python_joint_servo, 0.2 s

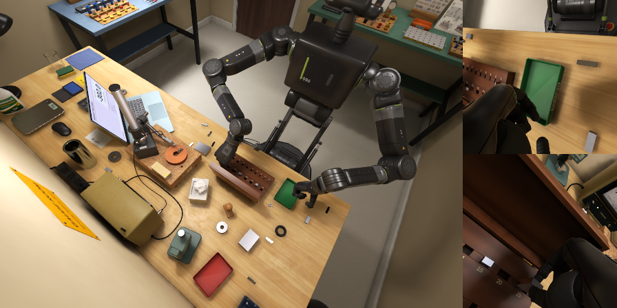R joints 70 35 -86 97 44 -78 64, 504 -150 831, -18 -13 -97, 98 -2 -18, 0, tips 15 38 124, 16 57 125, 7 45 63, -11 43 56, -22 42 51. L joints 47 43 -48 99 70 -88 -87, 467 225 845, 42 23 -88, 46 78 42, 13, tips 17 -27 106, 18 -66 108, 7 -43 74, -10 -40 66, -21 -39 59. Torso joints 303. Base. Camera 926 139 1712, -45 -29 -84, -59 80 4
right.servo_j([1.225, 0.614, -1.497, 1.696, 0.772, -1.370, 1.125])
right.gripper.move(0.000)
right.move_thumb(0.015, 0.038, 0.124)
right.move_index(0.016, 0.057, 0.125)
right.move_middle(0.007, 0.045, 0.063)
right.move_ring(-0.011, 0.043, 0.056)
right.move_little(-0.022, 0.042, 0.051)
left.servo_j([0.815, 0.745, -0.830, 1.722, 1.219, -1.533, -1.514])
left.gripper.move(0.013)
left.move_thumb(0.017, -0.027, 0.106)
left.move_index(0.018, -0.066, 0.108)
left.move_middle(0.007, -0.043, 0.074)
left.move_ring(-0.010, -0.040, 0.066)
left.move_little(-0.021, -0.039, 0.059)
torso.move(0.303)
base.move(0.000, 0.000, 0.000)

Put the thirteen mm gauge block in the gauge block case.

right.move_thumb(0.016, 0.047, 0.121)
right.move_index(0.018, 0.047, 0.122)
right.move_ring(-0.011, 0.043, 0.055)
right.move_little(-0.021, 0.041, 0.052)
left.servo_j([0.793, 0.750, -0.771, 1.614, 1.311, -1.508, -1.492])
left.move_thumb(0.017, -0.026, 0.106)
left.move_index(0.018, -0.066, 0.107)
left.move_ring(-0.010, -0.040, 0.065)
left.move_little(-0.021, -0.040, 0.059)
